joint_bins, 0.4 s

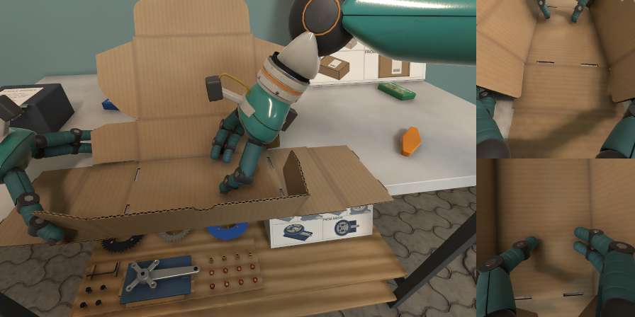R joints 59 40 -59 93 75 -62 55, 468 -29 803, 7 47 -88, 100 1 8, 52, tips 0 -35 145, 12 34 146, -12 34 147. L joints 34 38 -19 73 101 -78 6, 475 168 799, 0 -84 -54, -100 0 0, 126, tips 0 103 125, 12 -100 130, -12 -87 139. Torso joints 479. Base. Head -8 39. Camera 192 -12 1044, 77 -11 -63, -14 -99 0

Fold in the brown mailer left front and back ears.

128 128 128 128 128 128 128 115 128 128 128 128 128 128 128 128 128 126 130 129 132 128 128 130 255 128 124 131 128 134 133 128 128 127 128 128 128 128 128 128
